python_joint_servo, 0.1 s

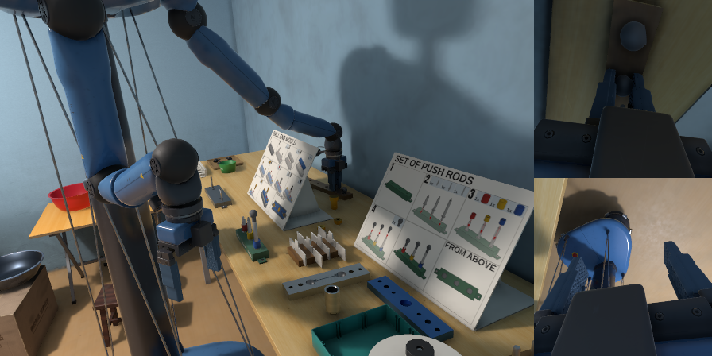R joints 25 -9 122 0 -113 -13, 341 -340 197, 0 0 -100, -22 -98 0, 94. L joints 49 35 32 0 -67 -89, 418 604 35, 0 0 -100, -64 -77 0, 20. Torso joints 829. Base. Camera 709 -857 573, -35 88 -31, 94 34 -10
right.servo_j([0.442, -0.150, 2.127, -0.004, -1.978, -0.226])
right.gripper.move(0.094)
left.servo_j([0.855, 0.611, 0.557, -0.001, -1.172, -1.548])
left.gripper.move(0.020)
torso.move(0.829)
base.move(0.000, 0.000, 0.000)

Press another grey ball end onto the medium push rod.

left.servo_j([0.855, 0.613, 0.552, -0.001, -1.169, -1.548])
left.gripper.move(0.015)
